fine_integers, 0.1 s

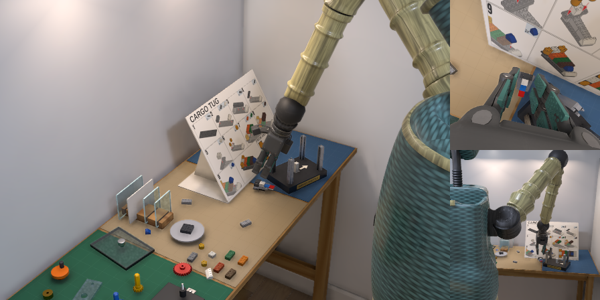R 680 -373 87, 33 6 -94, 16 -99 -1, 32. Base. Camera -68 1049 1116, 45 -73 -52, -85 -53 0
68033,-37300,8703,-30530,-2499,-5188,3225,0,0,0

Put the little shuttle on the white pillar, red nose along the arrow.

68547,-37729,8870,-30729,-2404,-4826,3225,-4,1,3
